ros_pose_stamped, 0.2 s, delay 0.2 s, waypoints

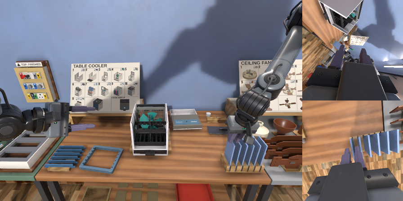R 179 -236 159, 28 -20 -94, -59 -81 0, 14. L 404 246 323, 14 -92 -35, 33 -29 90, 44. Base. Camera -100 330 608, 76 -48 -44, -55 -83 -3
right_pose: {position: {x: 0.1791, y: -0.2359, z: 0.1585}, orientation: {x: 0.936, y: -0.306, z: 0.166, w: 0.055}}
right_gripper: {position: 0.0145}
left_pose: {position: {x: 0.4038, y: 0.2457, z: 0.3226}, orientation: {x: 0.803, y: 0.178, z: -0.036, w: 0.568}}
left_gripper: {position: 0.0441}
base: {forward: 0.0000, left: 0.0000, turn_left: 0.000}

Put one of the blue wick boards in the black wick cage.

right_pose: {position: {x: 0.1841, y: -0.2392, z: 0.1385}, orientation: {x: 0.937, y: -0.301, z: 0.168, w: 0.055}}
left_pose: {position: {x: 0.4042, y: 0.2459, z: 0.3217}, orientation: {x: 0.803, y: 0.181, z: -0.034, w: 0.567}}
base: {forward: 0.0005, left: 0.0001, turn_left: 0.000}
